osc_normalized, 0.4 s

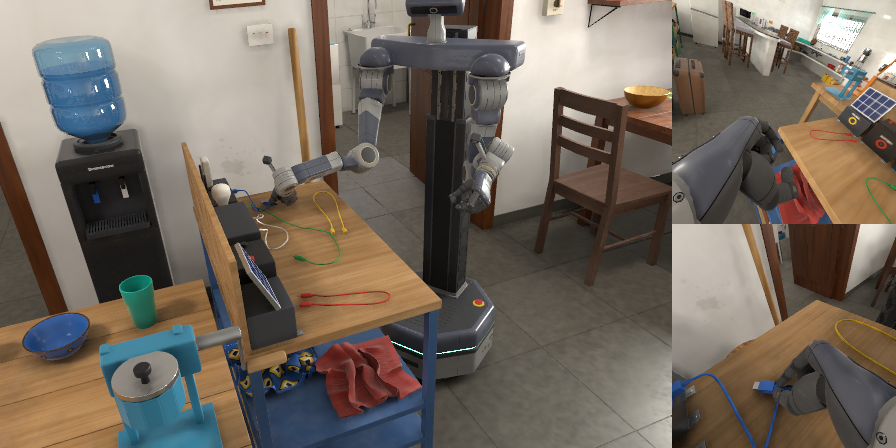R 470 -417 19, 11 -68 -72, -99 -3 -12, 0, tips 15 37 124, 16 53 125, 7 45 63, -10 43 56, -22 42 51. L 450 270 151, 58 -58 -57, -71 -70 0, 12, tips 17 -28 107, 18 -67 107, 6 -43 74, -10 -40 66, -22 -40 59. Base. Camera 1712 815 815, -70 -54 -46, -58 81 -6

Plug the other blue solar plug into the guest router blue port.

[0.005, 0.016, 0.215, -0.056, -0.015, 0.433, 1.00, 0.004, 0.007, -0.003, 0.003, -0.007, -0.003, 0.000, 0.000, 0.000, 0.000, 0.000, 0.000, 0.000, 0.000, 0.000, 0.000, 0.000, 0.000, 0.000, 0.000, 0.000, 0.73, 0.000, 0.000, 0.000, 0.000, 0.000, 0.000, 0.000, 0.000, 0.000, 0.000, 0.000, 0.000, 0.000, 0.000, 0.000, 0.000, 0.000, 0.000]
